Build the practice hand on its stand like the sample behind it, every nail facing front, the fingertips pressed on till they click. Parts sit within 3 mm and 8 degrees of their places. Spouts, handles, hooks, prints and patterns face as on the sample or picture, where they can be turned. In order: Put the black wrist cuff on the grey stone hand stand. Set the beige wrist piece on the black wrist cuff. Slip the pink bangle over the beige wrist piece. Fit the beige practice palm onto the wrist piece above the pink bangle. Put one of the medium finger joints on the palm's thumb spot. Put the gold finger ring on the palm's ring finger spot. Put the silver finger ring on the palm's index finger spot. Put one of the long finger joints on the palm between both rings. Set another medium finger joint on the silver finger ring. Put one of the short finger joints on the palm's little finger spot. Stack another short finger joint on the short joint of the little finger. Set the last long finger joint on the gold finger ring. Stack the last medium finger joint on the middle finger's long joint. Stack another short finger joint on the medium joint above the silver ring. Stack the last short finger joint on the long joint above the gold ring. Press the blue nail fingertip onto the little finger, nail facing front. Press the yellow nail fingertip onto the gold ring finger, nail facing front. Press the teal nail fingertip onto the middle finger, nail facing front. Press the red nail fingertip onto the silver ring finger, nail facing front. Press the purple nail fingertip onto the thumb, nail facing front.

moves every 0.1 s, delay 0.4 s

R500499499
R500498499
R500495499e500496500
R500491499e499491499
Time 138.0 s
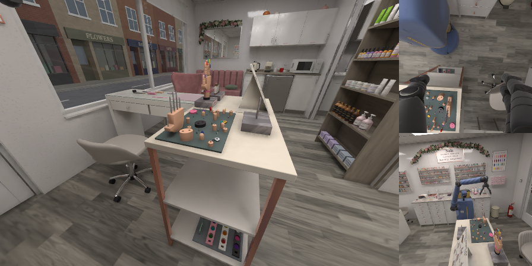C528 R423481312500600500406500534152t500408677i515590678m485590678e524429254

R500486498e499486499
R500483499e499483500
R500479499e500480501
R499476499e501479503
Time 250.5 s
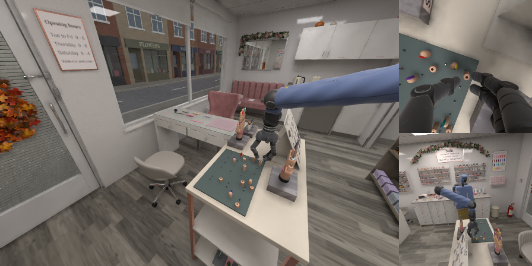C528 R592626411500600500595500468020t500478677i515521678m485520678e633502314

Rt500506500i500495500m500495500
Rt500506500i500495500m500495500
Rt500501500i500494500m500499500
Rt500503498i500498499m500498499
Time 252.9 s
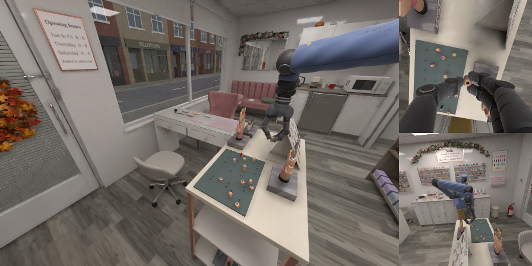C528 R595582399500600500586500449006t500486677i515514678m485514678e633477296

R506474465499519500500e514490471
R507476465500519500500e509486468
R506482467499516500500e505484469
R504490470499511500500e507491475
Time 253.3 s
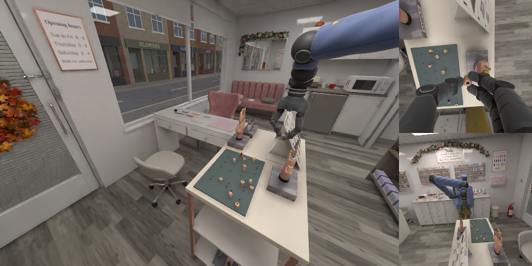C528 R598573386500600500571500430006t500486677i515514678m485514678e636470285

R503501479499505500500
R501509490
R500511498
R498508500
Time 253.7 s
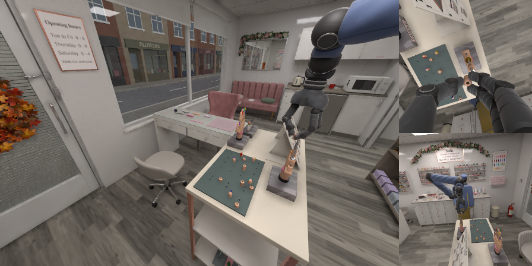C528 R601565373500600500551500414006t500486677i515514678m485514678e640464271

R498503499
hold
hold
hold
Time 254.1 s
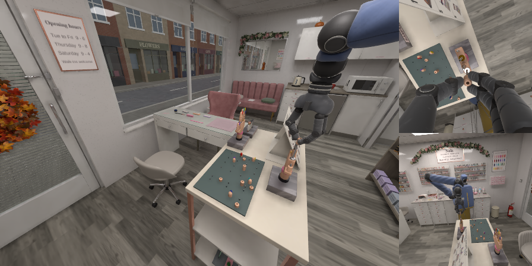C528 R602568369500600500549500413006t500486677i515514678m485514678e644465267

hold
R498500500
R498501499
R499503499
R499504499
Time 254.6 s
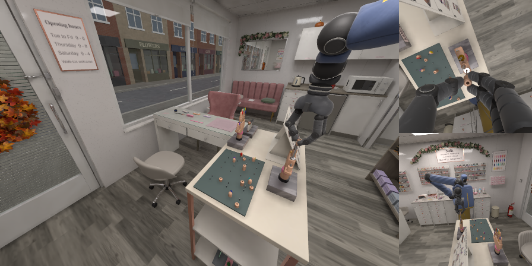C528 R602569369500600500549500413006t500486677i515514678m485514678e644465267

R499505500
R498505500
R498505500
hold
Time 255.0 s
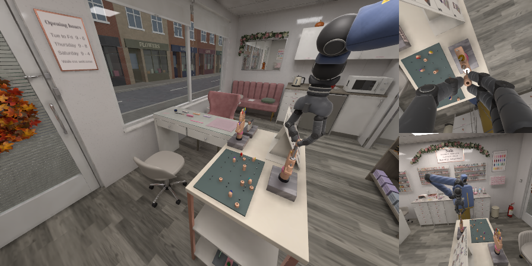C528 R602570369500600500550500413006t500486677i515514678m485514678e645466268

hold
R499499499
hold
hold
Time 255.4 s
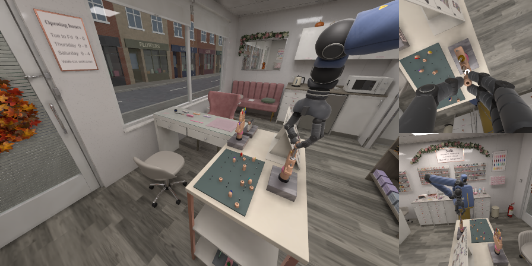C528 R602573369500600500550500413006t500486677i515514678m485514678e645467269

hold
R498506499
R499514499
R499521499t500502499m500497499
R500521499e506510505
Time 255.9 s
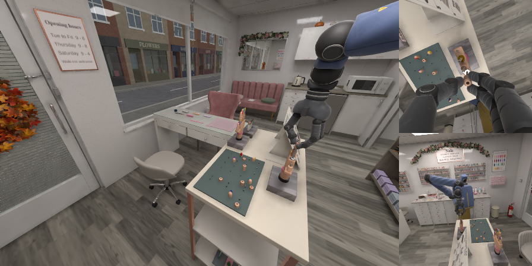C528 R602573369500600500550500413006t500486677i515514678m485514678e646467268

R499518499
R498512499m500498499
R498506499t500501500i500499500m500499500
R499502499t500499500i500501500m500501500
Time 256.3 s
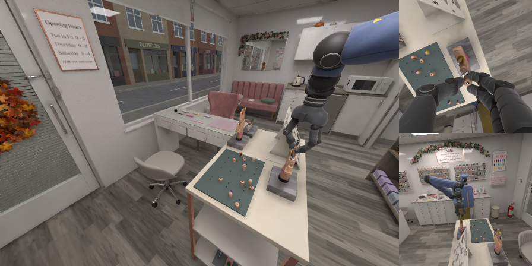C528 R602580369500600500550500413006t500486677i515514678m485514678e647470270

Rt500498500i500503500m500503500
Rt500497500i500504500m500504500
Rt500496500i500504500m500504500
Rt500496500
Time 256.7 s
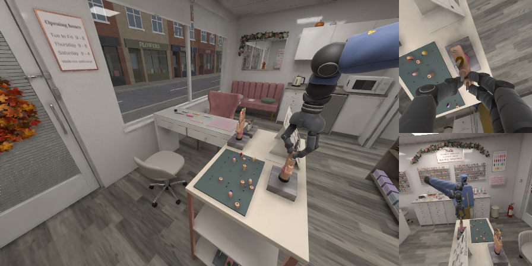C528 R602585369500600500549500413007t500485677i515515678m485514678e648472271

R499497499i500501500
R499487499
R498475499
R495465498
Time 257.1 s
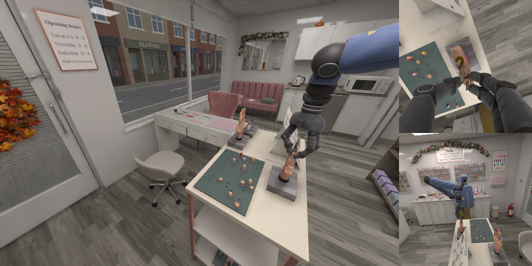C528 R602585369500600500550500413015t500481677i515519678m485519678e649472271

R490463497
R480475492e490487496
R469494488t500499500i500501500m500501500
R461512485500499499500
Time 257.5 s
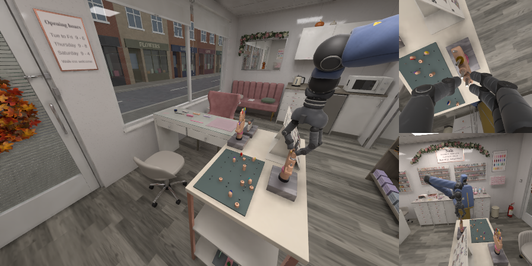C528 R602578368500600500550500413017t500479677i515519678m485519678e648471270

R457524483500498500500t500499500m500501500
R457529482500497500500i500501500
R457530483e498510517
R456530482500498501500e496509519
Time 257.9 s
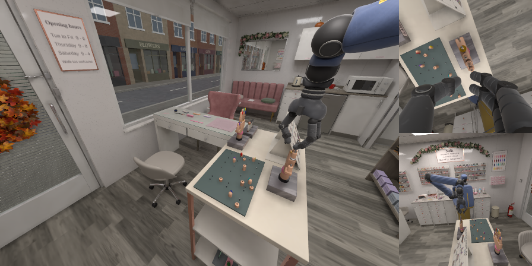C528 R593571365500600500550500413018t500479677i515519678m485520678e644465268

R456530482500498501500e495511522
R456530483500497501500e493511524
R457531483e491512526
R457531483500498501500e489512528
